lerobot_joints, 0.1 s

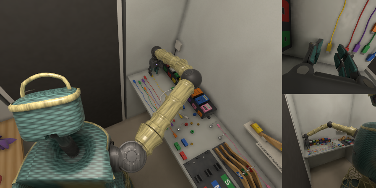R joints 106 42 51 73 -69 -67 -2, 893 -408 58, 0 0 -100, -42 91 0, 46. Torso joints 668. Base. Camera -158 -211 1180, 58 -6 -81, -2 -100 6
{"j1.pos": 105.8, "j2.pos": 41.9, "j3.pos": 50.6, "j4.pos": 72.9, "j5.pos": -69.0, "j6.pos": -67.2, "j7.pos": -2.3, "grip.pos": 41, "t1.pos": 668.3, "forward.pos": 0.0, "left.pos": 0.0, "turn_left.pos": 0.0}

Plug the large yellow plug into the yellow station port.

{"j1.pos": 104.9, "j2.pos": 42.3, "j3.pos": 51.5, "j4.pos": 73.2, "j5.pos": -70.0, "j6.pos": -67.2, "j7.pos": -2.4, "grip.pos": 21, "t1.pos": 668.2, "forward.pos": 0.0, "left.pos": 0.0, "turn_left.pos": 0.0}
